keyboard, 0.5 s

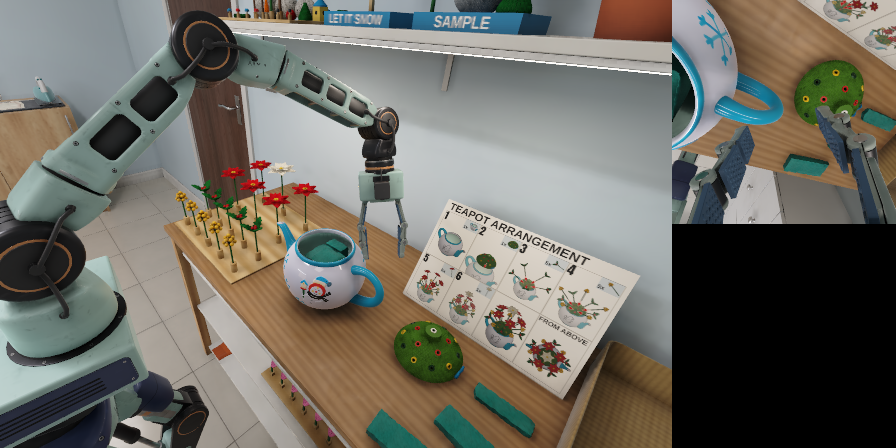R 126 445 599, 11 95 -29, 99 -13 -3, 69. Base. Camera 666, 2 53 84, 100 -4 0

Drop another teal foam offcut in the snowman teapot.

> d94 f52 s98 k9 q24 l1
